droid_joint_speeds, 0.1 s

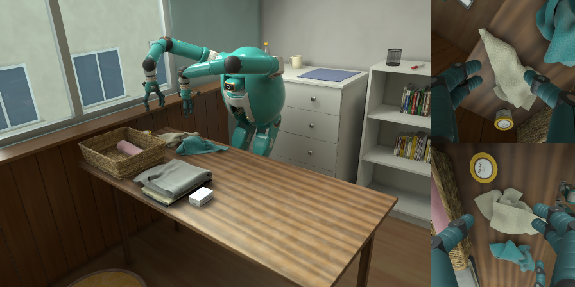R joints 129 62 -114 82 119 -73 -144, 572 -243 973, 1 0 -100, -100 0 -1, 78, tips 0 -48 145, 12 47 146, -12 47 146. L joints 121 23 -89 81 -76 78 116, 455 -95 922, 1 0 -100, 82 57 1, 56, tips 0 37 146, 12 -36 147, -12 -36 147. Torso joints 435. Base. Camera 1738 1329 1557, -66 -63 -40, -67 74 -6

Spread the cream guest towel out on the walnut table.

[0.00, 0.00, 0.00, 0.00, 0.00, 0.00, 0.00, 0.38, 0.000, 0.000, 0.000, 0.000, 0.000, 0.000, 0.000, 0.000, 0.000, -0.08, -0.02, -0.13, 0.27, -0.10, -0.20, 0.86, 0.56, 0.000, 0.000, 0.000, 0.000, 0.000, 0.000, 0.000, 0.000, 0.000, 0.000, 0.000, 0.000, 0.00]
